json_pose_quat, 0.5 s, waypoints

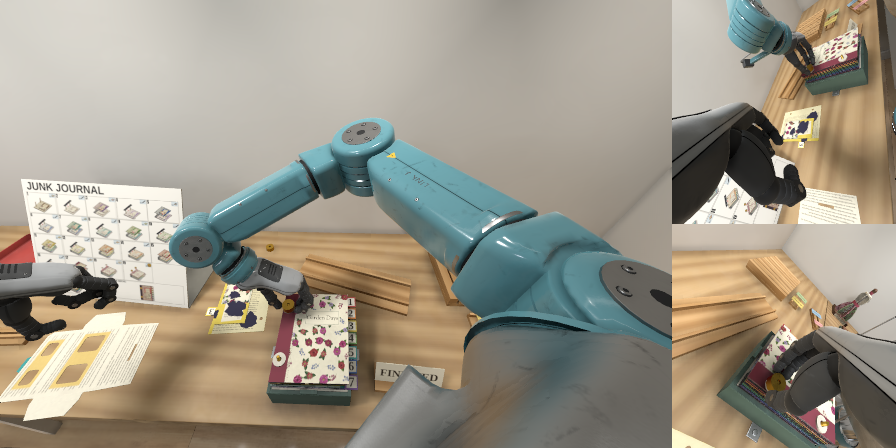R 398 -169 117, 0 0 -100, -71 -70 0, 26, tips 15 26 124, 24 68 125, 7 67 125. L 548 101 202, 0 0 -100, -1 100 0, 20, tips 17 -22 106, 17 -71 108, 6 -43 74. Base. Head -43 40. Camera 136 -58 559, 56 -52 -64, -68 -73 0
{"right": {"position": [0.398, -0.169, 0.117], "rotation": [0.001, 0.923, -0.385, -0.001], "gripper": 0.026, "thumb": [0.015, 0.026, 0.124], "index": [0.024, 0.068, 0.125], "middle": [0.007, 0.067, 0.125]}, "left": {"position": [0.548, 0.101, 0.202], "rotation": [0.001, 0.004, -1.000, 0.000], "gripper": 0.020, "thumb": [0.017, -0.022, 0.106], "index": [0.017, -0.071, 0.108], "middle": [0.006, -0.043, 0.074]}, "base": [0.000, 0.000, 0.000], "head": [-0.750, 0.701]}

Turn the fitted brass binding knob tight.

{"right": {"position": [0.399, -0.169, 0.117], "rotation": [0.000, 0.816, -0.579, -0.001], "gripper": 0.020, "thumb": [0.016, 0.030, 0.123], "index": [0.024, 0.066, 0.125], "middle": [0.007, 0.066, 0.125]}, "left": {"position": [0.548, 0.102, 0.202], "thumb": [0.017, -0.022, 0.107], "middle": [0.006, -0.044, 0.074]}, "head": [-0.749, 0.701]}
